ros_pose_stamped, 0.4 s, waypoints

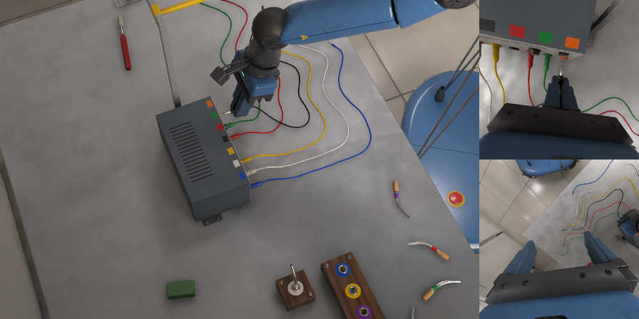R 521 32 285, 0 0 -100, 0 100 0, 94. L 599 317 38, 27 17 -95, 55 -84 0, 7. Base. Camera 383 1136 1360, 13 -47 -88, -98 -20 -4
right_pose: {position: {x: 0.5210, y: 0.0321, z: 0.2852}, orientation: {x: 0.000, y: 1.000, z: 0.000, w: 0.001}}
right_gripper: {position: 0.0940}
left_pose: {position: {x: 0.5993, y: 0.3171, z: 0.0376}, orientation: {x: -0.946, y: -0.282, z: -0.154, w: 0.046}}
left_gripper: {position: 0.0073}
base: {forward: 0.0000, left: 0.0000, turn_left: 0.000}

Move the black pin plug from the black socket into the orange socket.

right_pose: {position: {x: 0.5219, y: 0.0322, z: 0.2847}, orientation: {x: 0.000, y: 1.000, z: 0.000, w: 0.000}}
left_pose: {position: {x: 0.6064, y: 0.3226, z: 0.0376}, orientation: {x: -0.950, y: -0.283, z: -0.127, w: 0.037}}
left_gripper: {position: 0.0005}
base: {forward: -0.0002, left: 0.0003, turn_left: 0.000}
